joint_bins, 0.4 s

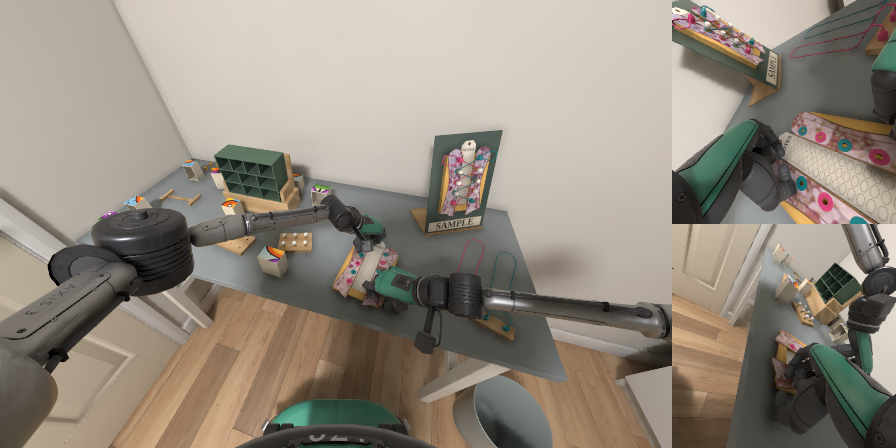R joints 67 67 -103 125 29 -26 34, 364 -109 5, 11 8 -99, 60 79 13, 10, tips 17 29 106, 18 65 107, 6 43 74, -10 40 66, -22 39 60. L joints 74 12 -96 67 73 -35 -1, 535 -98 3, 4 -1 -100, -50 87 -3, 6, tips 18 -31 101, 18 -61 108, 6 -43 74, -10 -40 66, -21 -39 59. Torso joints 282. Base. Head 0 41. Camera 115 1 538, 70 0 -72, 0 -100 0

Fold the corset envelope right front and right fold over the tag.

128 125 129 127 127 126 130 33 128 128 128 128 129 128 128 128 128 128 128 128 128 128 128 128 128 128 128 127 128 129 22 128 128 128 128 128 128 128 128 128 128 128 128 128 128 128 128 128 128 128 128 128
